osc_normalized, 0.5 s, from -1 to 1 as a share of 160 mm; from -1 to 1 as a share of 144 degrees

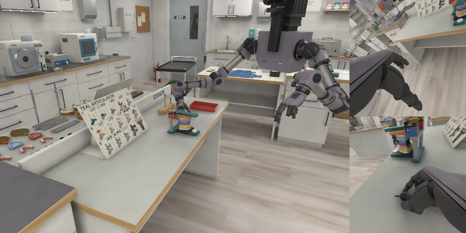R 520 -336 16, -40 54 -74, 87 48 -12, 11, tips 14 28 124, 22 64 126, 5 44 67, -11 40 59, -27 37 55. L 470 360 214, 0 0 -100, -98 17 0, 96, tips 15 10 124, 26 -103 125, 5 -104 125, -11 -40 66, -27 -37 59. Base. Camera 1535 919 650, -54 -76 -37, -82 58 0

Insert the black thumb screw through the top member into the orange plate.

[0.003, 0.002, 0.420, 0.000, 0.000, 0.000, 1.00, 0.005, 0.007, -0.002, 0.000, 0.000, 0.000, 0.000, 0.000, -0.020, 0.000, 0.006, -0.009, 0.000, 0.006, -0.013, 0.000, 0.000, 0.000, 0.000, 0.000, 0.000, -1.00, 0.000, 0.000, 0.000, 0.000, 0.000, 0.000, 0.000, 0.000, 0.000, 0.000, 0.000, 0.000, 0.000, 0.000, 0.000, 0.000, 0.000, 0.000]
